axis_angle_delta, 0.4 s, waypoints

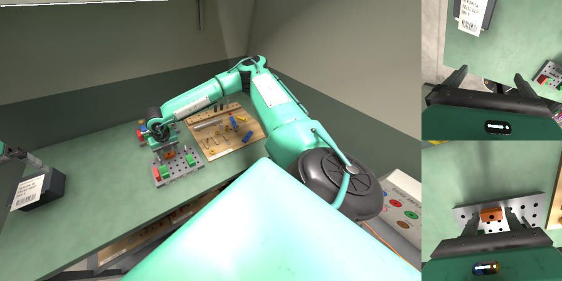R 536 -149 906, 0 0 -100, -19 -98 0, 59. L 567 238 1093, 0 0 -100, 0 -100 0, 110. Base. Head -40 48. Camera 116 -50 1439, 51 -43 -75, -64 -77 0

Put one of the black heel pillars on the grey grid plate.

right position: 0.1 -0.6 2.9; rotation: -0.96 0.02 0.28 0.1
left position: 0.0 0.0 0.0; rotation: 0.15 -0.99 -0.01 0.1
base: 0.0 0.0 0.0
